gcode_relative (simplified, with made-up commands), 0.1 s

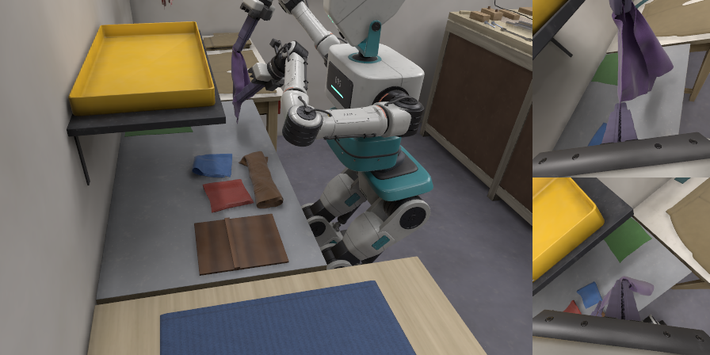R 421 -246 322, 47 -6 -88, -67 -68 -31, 3. L 439 -120 190, 55 -48 -68, -82 -45 -35, 2. Base. Camera 657 1172 756, -19 -80 -56, -97 22 1

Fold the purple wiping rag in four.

T1 G91 G1 X-2.1 Y-3.0 Z-3.1 A-0.4 B0.5 C2.9 S0.0
T2 G91 G1 X-4.1 Y2.7 Z4.6 A2.3 B0.2 C-0.8 S1.4
